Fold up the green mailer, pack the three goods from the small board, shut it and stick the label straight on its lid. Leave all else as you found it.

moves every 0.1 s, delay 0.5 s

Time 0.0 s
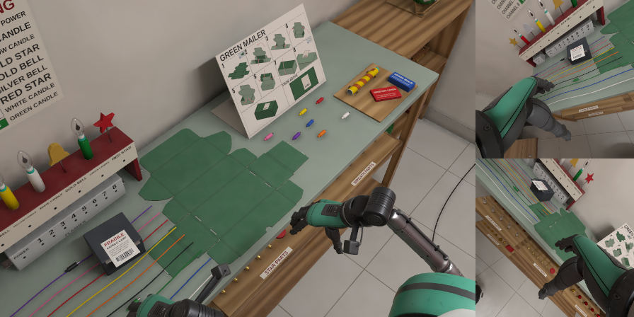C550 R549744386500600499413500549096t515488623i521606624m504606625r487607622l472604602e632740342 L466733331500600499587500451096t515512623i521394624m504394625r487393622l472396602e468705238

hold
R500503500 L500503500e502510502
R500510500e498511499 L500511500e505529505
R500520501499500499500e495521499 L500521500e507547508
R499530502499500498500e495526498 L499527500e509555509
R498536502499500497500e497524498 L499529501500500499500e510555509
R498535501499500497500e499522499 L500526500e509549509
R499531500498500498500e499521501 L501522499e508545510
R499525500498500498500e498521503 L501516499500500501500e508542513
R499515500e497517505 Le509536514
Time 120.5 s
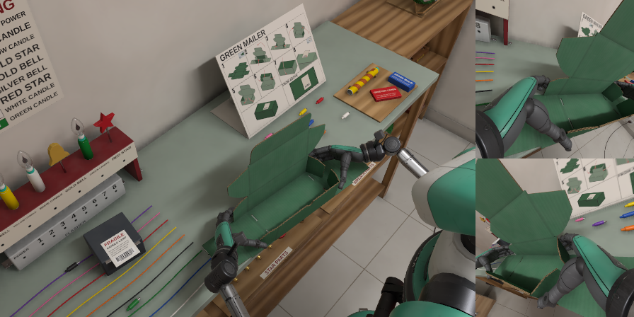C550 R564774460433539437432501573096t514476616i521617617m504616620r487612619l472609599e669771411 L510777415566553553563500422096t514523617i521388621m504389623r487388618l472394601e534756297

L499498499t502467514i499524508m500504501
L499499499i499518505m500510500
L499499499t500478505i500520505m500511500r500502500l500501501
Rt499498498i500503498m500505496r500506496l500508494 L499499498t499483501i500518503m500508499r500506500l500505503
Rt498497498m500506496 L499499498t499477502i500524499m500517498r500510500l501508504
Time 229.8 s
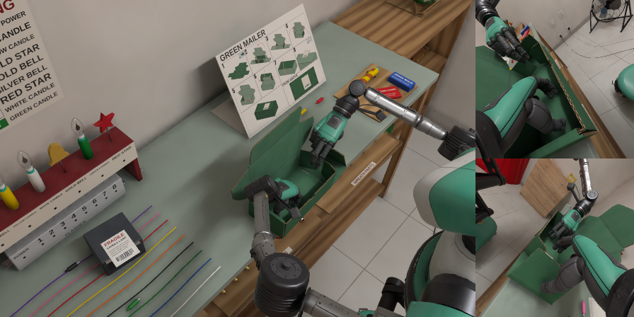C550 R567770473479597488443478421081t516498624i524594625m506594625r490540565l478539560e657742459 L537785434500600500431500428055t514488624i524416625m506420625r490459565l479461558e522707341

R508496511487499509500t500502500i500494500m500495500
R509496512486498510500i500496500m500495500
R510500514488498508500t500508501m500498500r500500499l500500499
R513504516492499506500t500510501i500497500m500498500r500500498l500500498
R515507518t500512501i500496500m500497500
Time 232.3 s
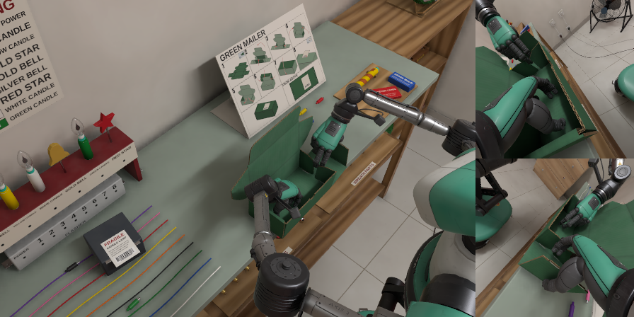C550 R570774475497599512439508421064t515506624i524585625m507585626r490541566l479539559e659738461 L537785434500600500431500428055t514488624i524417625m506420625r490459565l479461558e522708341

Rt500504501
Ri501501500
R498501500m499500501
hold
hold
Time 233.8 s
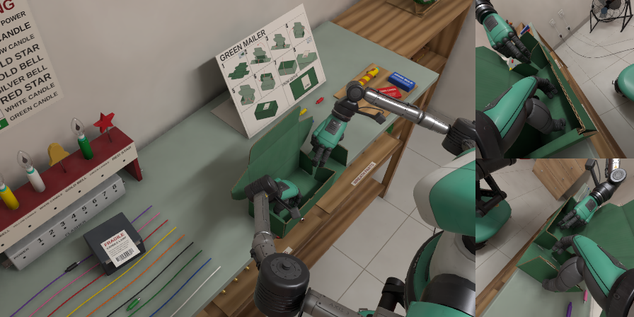C550 R570773475494600508439502421069t515506625i524590626m506590626r490541566l479539559e659737462 L537785434500600500431500428055t514488624i524416625m506420625r490459565l479461558e522708341

R492495492508501493500t501508500i500496500m499496500r500500497
R491494492509501492500t501505500i501500500m499499500l501500498
R491494492509502492500t501504500i500501500m500500501r500500497l500500498
R491494492509502492500t501503500i500502500l500501498
R490494492509502493500t501503500i500503500m500502500l500501499
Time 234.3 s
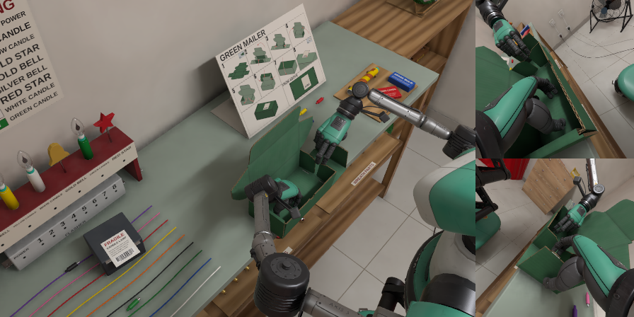C550 R571774477482598493441483421059t515510625i523584626m507584625r490541564l479539558e660741459 L537785434500600500431500428055t514489624i524417625m506420625r490459565l479461558e522708341

R491494493508501494500t501503500r500500501l500500501
R493496495505501496500t501503500r500500502l500500502
Rt500503500m499502500r500500503
Rl500500502
Rt500502500
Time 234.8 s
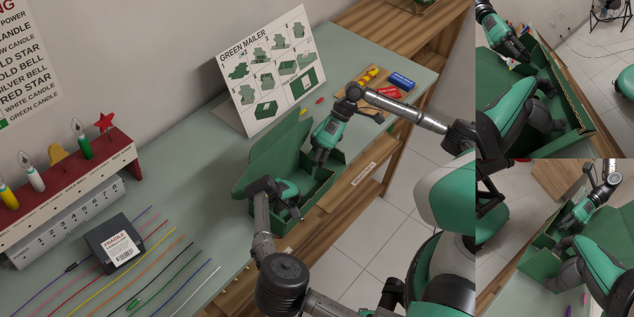C550 R568771473496599511439506421060t514508625i523583626m507583625r490541560l479540554e658737462 L537785434500600500431500428055t514489624i524417625m506420625r490459565l479461558e522708341

Ri500502500r500500501l500499502
hold
R498500500502500498500r500500501
R497498498507500494500
R495496497509501492500
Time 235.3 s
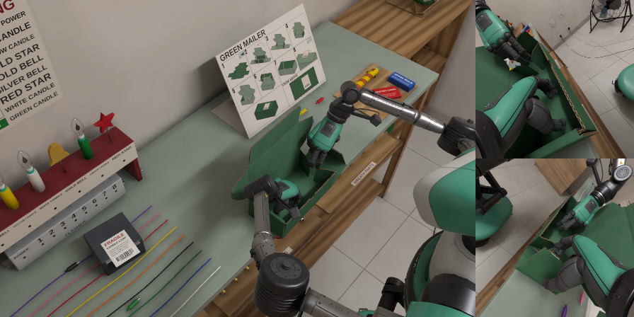C550 R567770472499599515438512422062t515508625i524584626m506585625r491541563l479540557e656737463 L537785434500600500431500428055t514488624i524417625m506420625r490459565l479461558e522708341

R494494496509501493500
R493491495506501496500
R493488494501500499500
R493487494496500502500
R493486494492499505500
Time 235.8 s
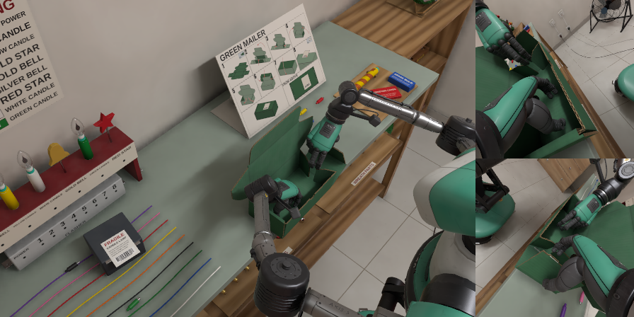C550 R566769472505597522439521423063t515507624i523585626m506585625r491541564l479539558e654736464 L537785434500600500431500428055t514488624i524417625m506420625r490459565l479461558e522708341

R494489496493499505500t500498500i500503500m500503500r500500502l500500501
hold
R498500501499500501500t500497500i500502500
R499501501
hold
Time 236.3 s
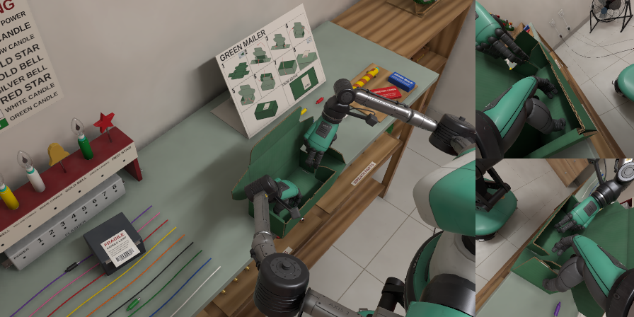C550 R564763469505597522439521423063t515507624i523586626m506585625r491541564l479539558e650736464 L537785434500600500431500428055t514488624i524417625m506420625r490459565l479461558e522708341

Rt500501500
Rt500502500
R499500500497500502500t500495500i500507500m500507500
R499498500492499506500t500488499i500511500m500512500
R500496501489499509500t501487499i500511500
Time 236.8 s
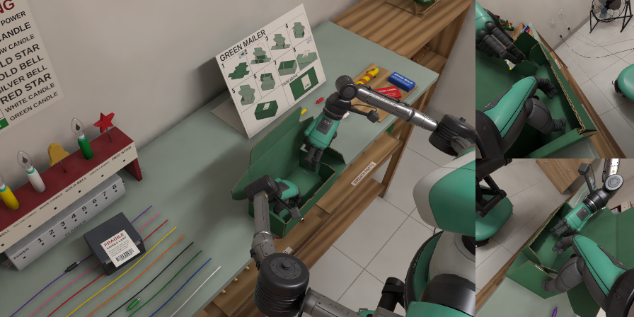C550 R563761468502598519439516422070t515503624i524588626m506588625r491541566l478539559e650736464 L537785434500600500431500428055t514488624i524417625m506420625r490459565l479461558e522708341

R500496501487498510500t501490499
R500496501487498510500
R500496501487498510500
R501495502487498511500t500503501
R502495502487498511500t500504501
R502496503487498510500t499505502
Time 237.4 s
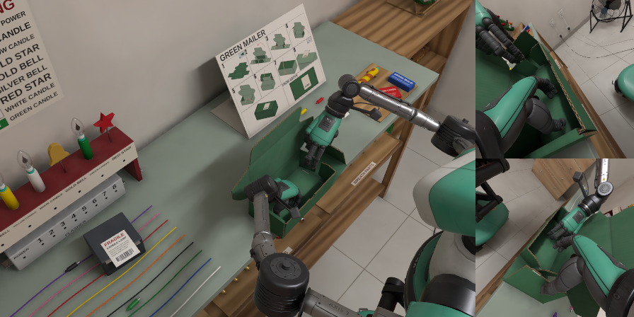C550 R563760468493599508439502421094t515490623i524600626m506599625r491541566l478539559e654738463 L537785434500600500431500428055t514488624i524417625m506420625r490459565l479461558e522708341

R503496504487498510500t500506501
R504498505486498510500t500506501e502509494
R506500506486498511500t500506501
R506502507485498512500
R507502508485498512500
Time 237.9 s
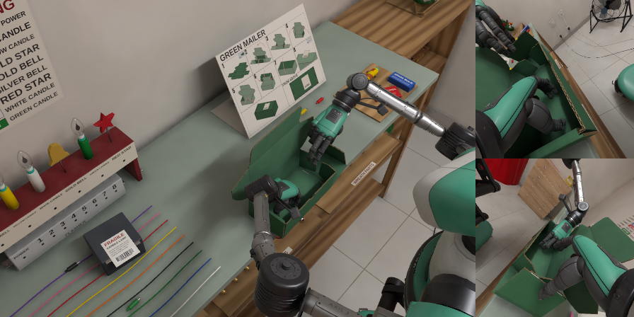C550 R563757467474595485444473422096t515488623i524601626m506600625r491541566l478539559e656742459 L537785434500600500431500428055t514488624i524417625m506420625r490459565l479461558e522708341

R508504508485497512500t501501500
R508506509485497512500t502502499
R508510509487498510500
R508514509490498507500t499496497
R508517509493498505500t500493497
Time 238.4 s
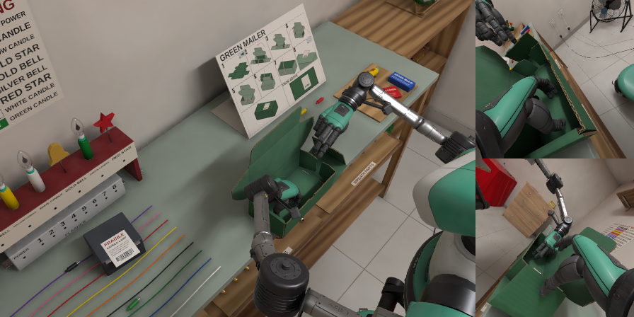C550 R566755469457582462455444430092t514494624i524601626m506600625r491541566l478539559e656748456 L537785434500600500431500428055t514488624i524417625m506420625r490459565l479461558e522708341

R508519508494499504500t499494498
R507518508495499503500t502496499
R506516506496499502500
R503513503
R500513500499500500500t503500500
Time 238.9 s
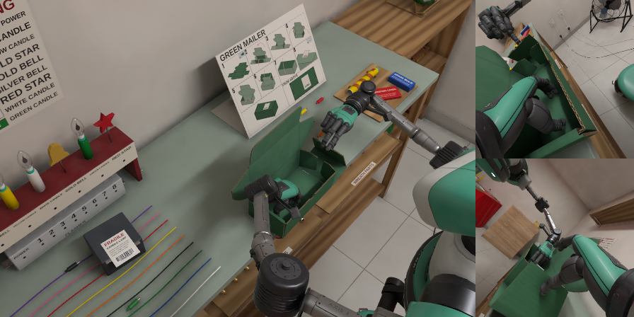C550 R570758472447564445469425442091t515495623i524601626m506600625r491541566l478539559e653752453 L537785434500600500431500428055t514488624i524417625m506420625r490459565l479461558e522708341

R497512498499500500500
R493509495t501501500
R491505493t500502501
R491500492t498503501
R493498494t502501501
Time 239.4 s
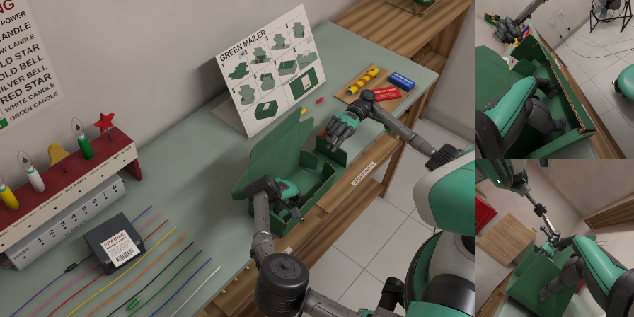C550 R574765475444557439474419448096t515487620i524601626m506600625r491541566l478539559e650754452 L537785434500600500431500428055t514488624i524417625m506420625r490459565l479461558e522708341

Rt501501501
Rt501502501
R498501500t501504501
Rt500504501
R499500501t498503501
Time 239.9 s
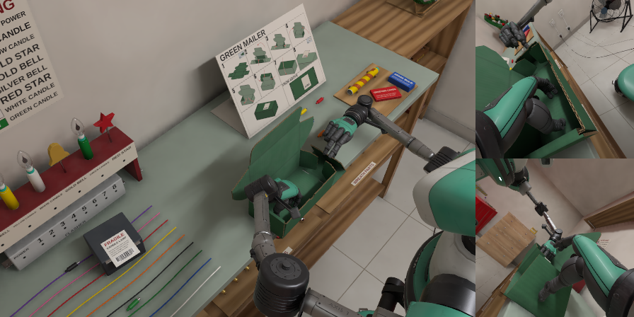C550 R572768472444556439474419448096t515486619i524601626m506600625r491541566l478539559e649756450 L537785434500600500431500428055t514488624i524417625m506420625r490459565l479461558e522708341

R503497505500500500500t499503502
R508494509t498503501
R511493513500500499500t503501501e506491507
R513493515500500499500t503502500
R516495518t502502501
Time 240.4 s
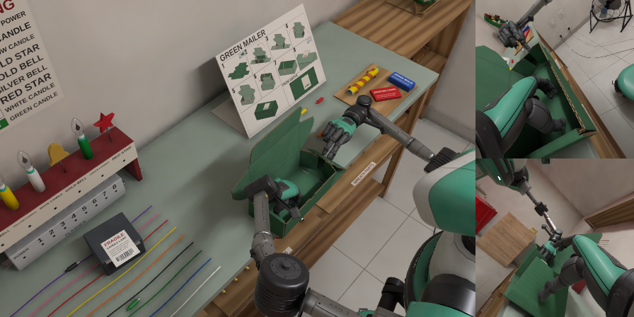C550 R571767471444557439474419448096t516485619i524601626m506600625r491541566l478539559e650756450 L537785434500600500431500428055t514488624i524417625m506420625r490459565l479461558e522708341

R518498521t499503503
R519505524t496504504
R518513523t496503503
R512522516t500502501e493486511
R505526508t501501500e496487510
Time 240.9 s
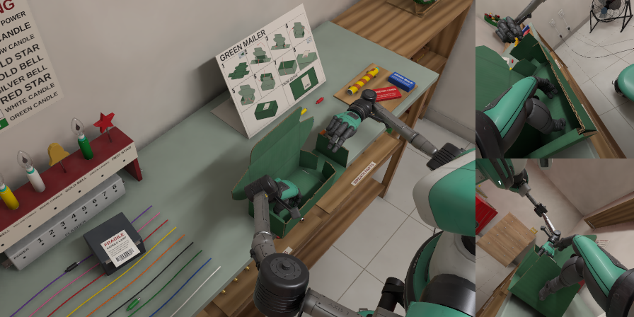C550 R576764476445557440473419448096t516488620i524601626m506600625r491541566l478539559e652753453 L537785434500600500431500428055t514488624i524417625m506420625r490459565l479461558e522708341

R501519503e498492506
hold
R499502501
hold
hold
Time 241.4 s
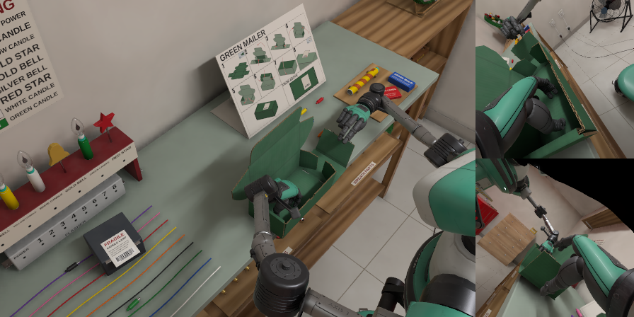C550 R585768486444557439474419448092t513493624i524601626m506600625r491541566l478539559e649747457 L537785434500600500431500428055t514488624i524417625m506420625r490459565l479461558e522708341

R493501495500500499500t500495499i500505499m500506500
R488502490499500499500t500494499
R486502487499500499500
R487501489
R488501489499500500500
R489502490r499500500
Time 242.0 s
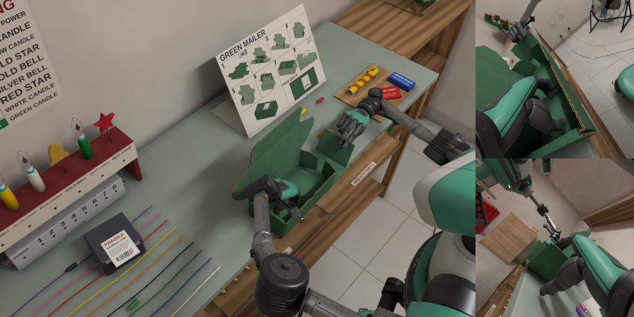C550 R585773486444557440473419448092t515493624i524601626m506600625r491541566l478539559e648745459 L537785434500600500431500428055t514488624i524417625m506420625r490459565l479461558e522708341

R489502490
R490502491499500500500r499499500
R493502494
Rt501499500
hold
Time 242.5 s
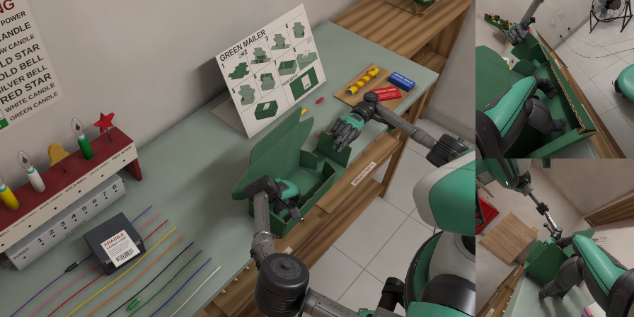C550 R580773481445557439473419448096t515488623i524605624m506606625r491541566l478539559e650749456 L537785434500600500431500428055t514488624i524417625m506420625r490459565l479461558e522708341

hold
R497499498498500501500r501500500
R495495496497499502500
R494491495497499502500
R494489496497500502500r500501499
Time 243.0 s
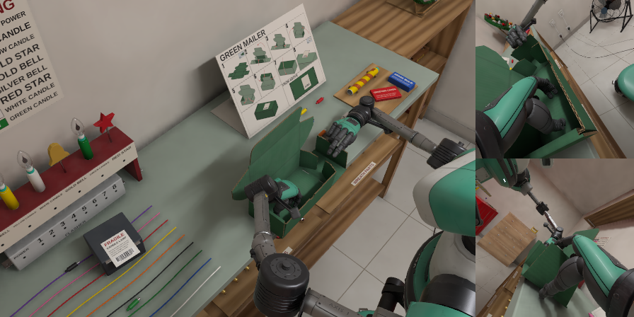C550 R576773477445557439473418449096t514488623i524605624m506606625r489540566l478539559e651751455 L537785434500600500431500428055t514488624i524417625m506420625r490459565l479461558e522708341

R494490496497500502500
R493490495t500504501
R491489493498499502500t499507502
R491490492t499511504r500500501
R493494494t500516506
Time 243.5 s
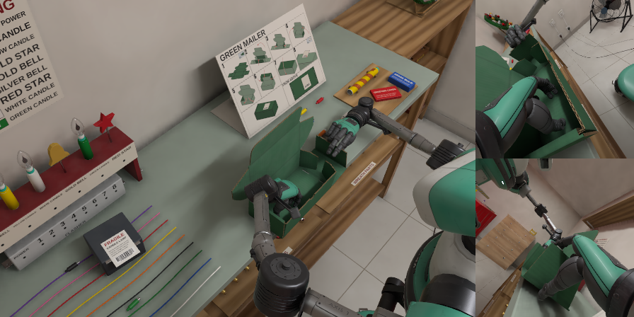C550 R575770475444554437475416451096t516485622i524605624m506606625r490540566l478539559e651752454 L537785434500600500431500428055t514488624i524417625m506420625r490459565l479461558e522708341

R495497496499500501500t500521508e502499500
Rt498525509
Rt497525508
Rt497525507 Li500497501
R499503501500500501500t497527507 Lt501498501i500495501m500495501r500501501
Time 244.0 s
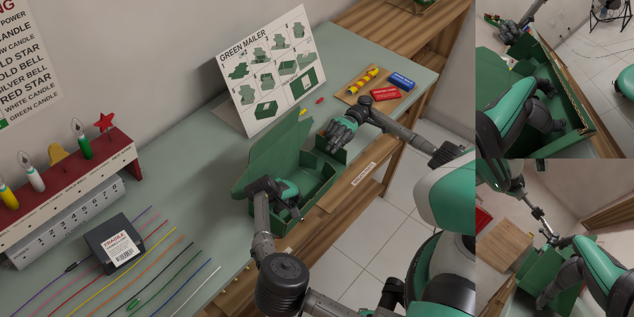C550 R573766473444551435476415453096t516474617i524605624m506606625r490541565l478539559e652752453 L537785434500600500431500428055t514490624i524418625m506421625r490459565l479461558e522708341

R503509505501500500500t497529508 Lt501504501i500490501m500489501l500500501
R506515509502500499500t498528507 L500508497t501511500i500484501m500482501
R508517511502500498500t499524505 L501499498t501514500i500480501m500482501r500500501
R511514514503500498500 L505488505503500499500t501514499i500480499m501484500
R516508517t500507501 L514478518509500497500t500506500i500486499m501489500
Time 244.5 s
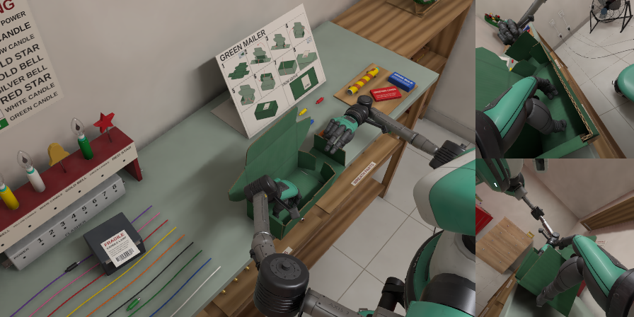C550 R573766472444552436476415453096t516479620i524605624m506606625r490541566l478539559e653751453 L536785434500600500431500428055t514491624i524421624m506422624r490459565l479461558e522708340

R520502520502500499500t501489498 L521472526514499495500t500501500i500497500m500498500
R520499521t501481496 L525474530517499494500i500502500m500502500
R515499517501501499500t501482496 L524476531517499494500t500499500
R508500509 L524480532516499494500i500502500
L524486532514500494500
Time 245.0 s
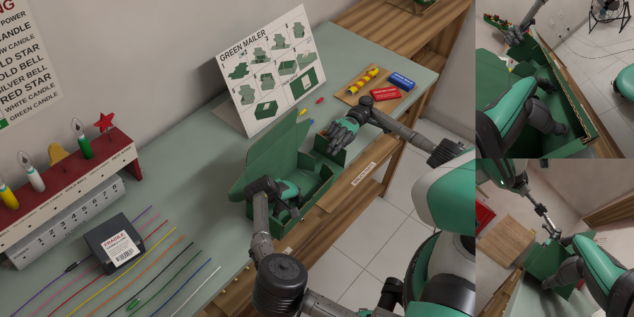C550 R576772477445555438473417450084t514507627i524606624m506606625r490541566l478539559e651750455 L537783434500600501430501428086t515504624i524403626m506403626r490460566l478461559e522707340

L525494531510501494500
L523500531508501494500
L523502531506501495500e523525522
L518503524505500496500
L510502512
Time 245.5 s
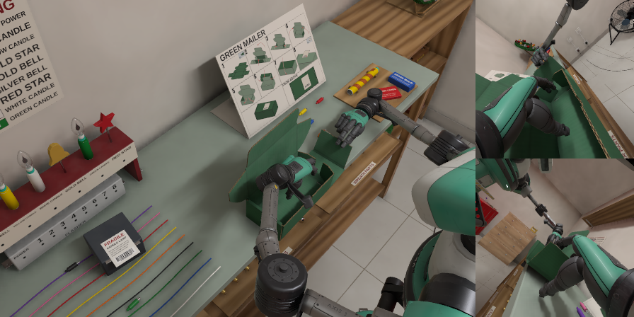C550 R584773486445557439472419449096t515490623i524606624m506606625r490541566l478539559e649746458 L549770450509596527433526431088t515505624i524402625m506401625r490460566l478461559e523710341

hold
hold
hold
hold
hold
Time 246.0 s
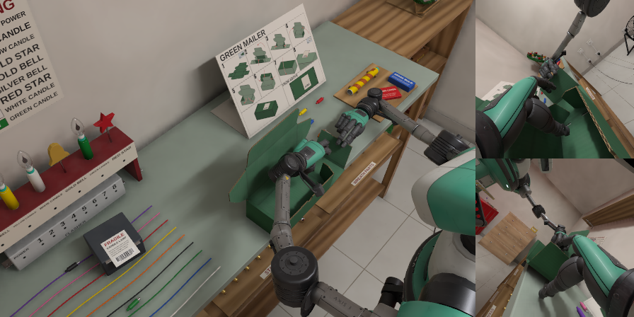C550 R584773486445557439472419449096t515488623i524606624m506606625r490541566l478539559e649746458 L561769466519590539435541436088t515505624i524402625m507401625r490460566l478461559e532720352

R500499499
R501499498 L501499499
hold
hold
hold
hold
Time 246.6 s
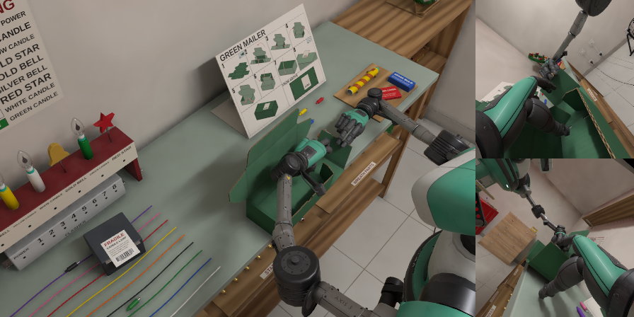C550 R584773486445557439472419449096t515488623i524606624m506606625r490541566l478539559e649746458 L561770466519590540435542436088t515505624i524402625m507401625r490460566l478461559e533721352

hold
hold
hold
hold
hold
hold
hold
hold
hold
hold
hold
R500499500
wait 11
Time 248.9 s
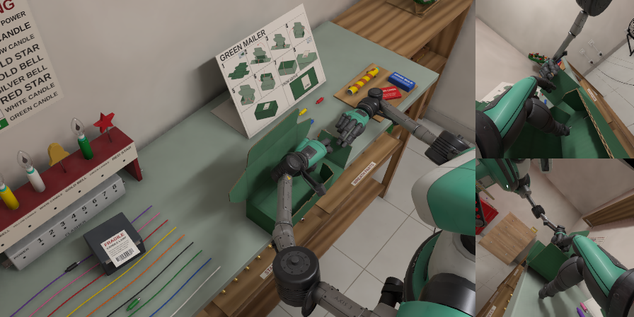C550 R584772485445557439472419449096t515488623i524606624m506606625r490541566l478539559e650747458 L561769466519590540435542436088t515505624i524402625m507401625r490460566l478461559e532721352

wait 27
L497508498
L494516497
L493521498
L495519499
L499518499
L500516499
L500510500
hold
hold
hold
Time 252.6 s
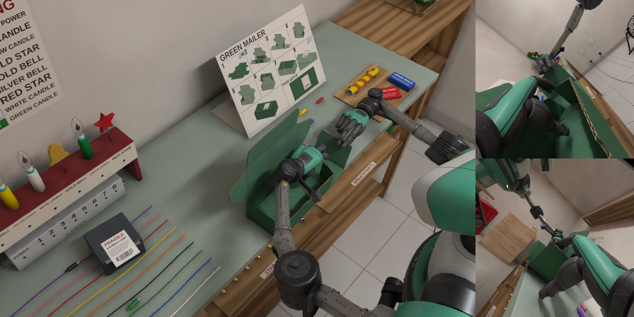C550 R584772485445557439472419449096t515488623i524606624m506606625r490541566l478539559e650747458 L559778465519590540435542436088t515505624i524402625m507401625r490460566l478461559e534726352

hold
L499506499t500499500i500501500m500502500
L498507498t500493500i500507500m500507500
L497507498502500498500t500489500i500512500m500512500
L497507498t500489500i500503500m500512500
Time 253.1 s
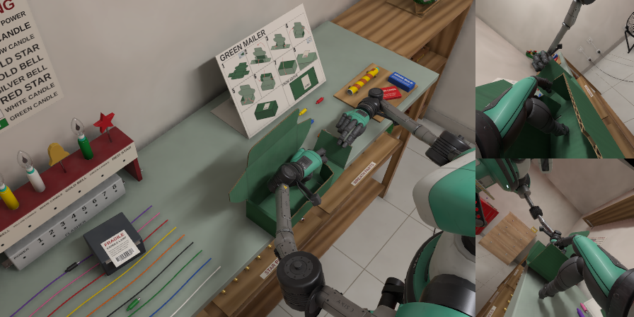C550 R585772485445557439472419449096t515488623i524606624m506606625r490541566l478539559e650746458 L559779465518590539435541436087t515504624i524402625m507401625r490460566l478461559e535726352

L498507498t500488500i500495500m500512500
L498506498502501498500t501488500m500512500
L499505498t501494500i500499500m500507500
R499500499 L499505498t502490500i500510501m500503499r500500499l501500499
R494501494500499500500 L499504498501500499500t502480497i499518501m500507498r500500497l501500497
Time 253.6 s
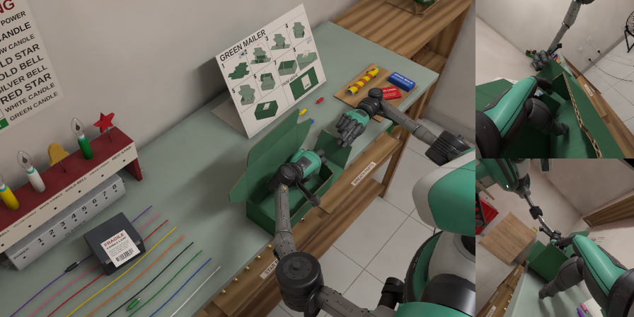C550 R584772485445557439472419449096t515488623i524606624m506606625r490541566l478539559e650747458 L558780464518590540435541436072t514497624i523410625m506410625r490460566l478461559e534727351

R488503488 L498504497501500499500t504469493i499521500m499512496
R485503485 L497502498502500499500t503475493r500500497
R486502486e504505495 L497502497t502477491i500520496m499517496r500500497l500500498
R488501487e504503496 L498502497501500499500t498523505i502501499m501493503r500500502l500500502
R493500492 Lm501490504r499499504
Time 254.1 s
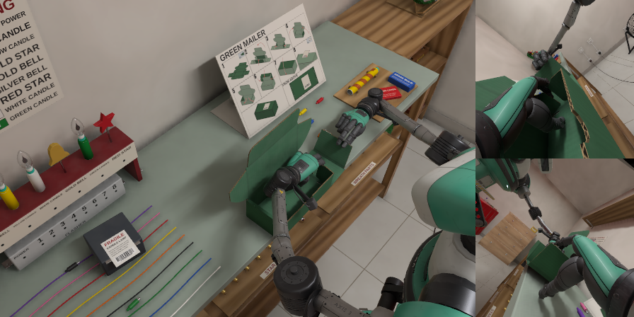C550 R584772485445557439472419449096t515488623i524606624m506606625r490541566l478539559e650747458 L557781464520589541436543437056t514485624i523406626m506421625r490460566l479461559e534729350

Rr500499500 Li502491501m501487504r499499505
L500500500i501495501m500496501l500500502
Rt500499500 Lt499508502m500501500r500500501
L500500500500500500500t500509502m500503499
Lt500510501i499501500
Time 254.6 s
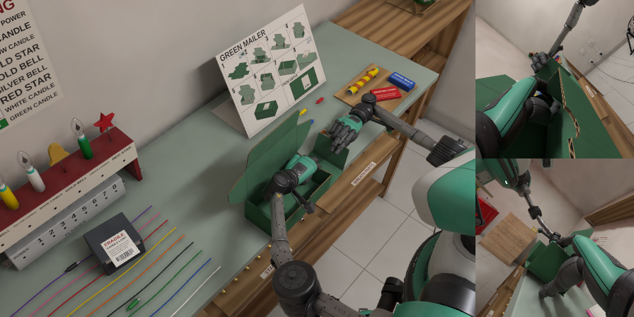C550 R578773479445557439472419448096t515488623i524606624m506606625r490541566l478539559e651749456 L556782462521588543436545438006t517454617i523432624m506434623r491460562l479461556e534730349

Rt501499500 Lt500511501
Lt500510501i499502500
Lt500510501
Lt500511501
R498500499t501498499 L498504499
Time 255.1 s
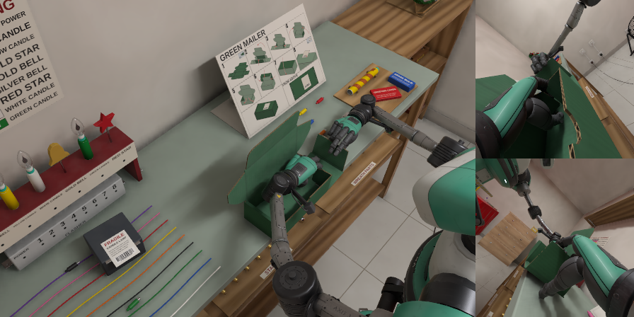C550 R578773478445557439472419449096t515488623i524606624m506606625r490540566l478539559e651749455 L557782462521588543437546438039t515477624i525422626m507424626r490460566l479461560e534730349

R496500497 L496506498t500511501
R493501493500500501500 L495507498t500512501
R490501490t500499500r500501500 L494508497500500500500t500513501
R491501491499500501500 Lt499515501i500501500
L495507498501500500500t499517501
L496507498t499518501
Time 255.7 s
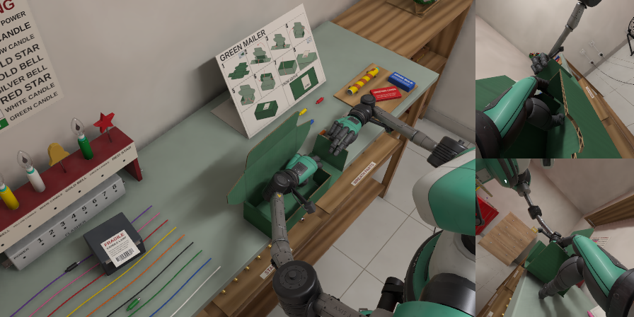C550 R577773478445557439472419448096t515488623i524606624m506606625r490540566l478539559e651750455 L557782462521588543436546438039t515479624i524424626m507424625r490460566l479461560e534730349

Rt500500499 Lt499519501
R498501500 Lt499520501
R498501500 Lt499521501
Rt501499500 Lt499522500
Lt499523500
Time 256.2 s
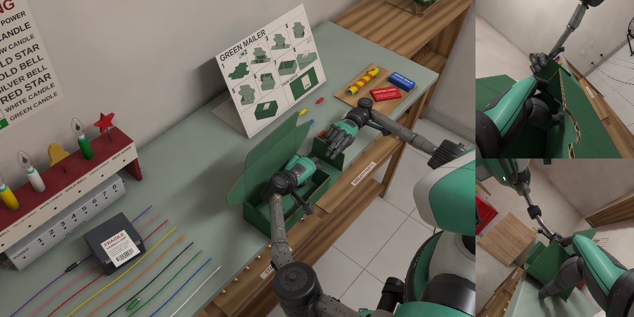C550 R574773474445556439474418449096t515487623i524606624m506606625r490541566l478539559e652751454 L556782462522587544437547438037t516477624i523424626m507424625r490460566l479461560e534731348

Lt499524500
Rt500499500 Lt499524500i501501499
Lt499524500
Lt499525500
hold
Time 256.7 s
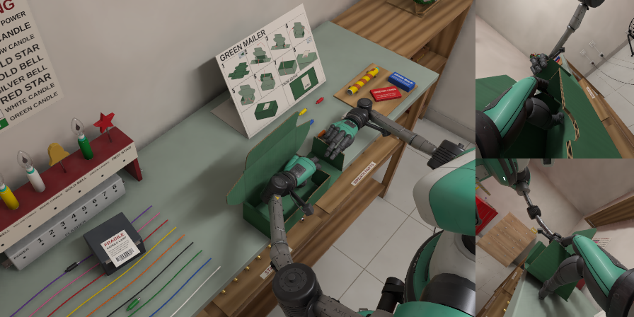C550 R574773474445556439474418449096t515488622i524606624m506606625r490541566l478539559e651751454 L556782462522587544437547438037t515477624i523425626m507424625r490460566l479461560e533731348

Lt500525500
Lt500525500i500499501
R497501498 Lt500526500
R493500493499501500500t500498499 Li499499501
R489498490498501501500
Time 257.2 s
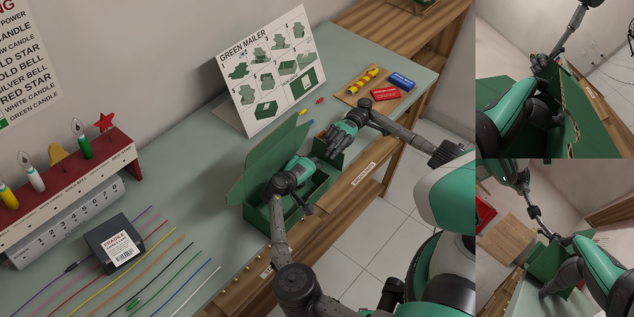C550 R574773474445556439474418449096t515488623i524606624m506606625r490541566l478539559e651751454 L556782462522587544437547438039t515479624i524426625m507424625r490460566l479461560e533731348

R489493490497500502500 Lt500525499
R491488492497500502500t500501500r500499500
R492484493498500502500
R492484492498500502500t500502501
R491484492498499502500 Lt501523499i500501499
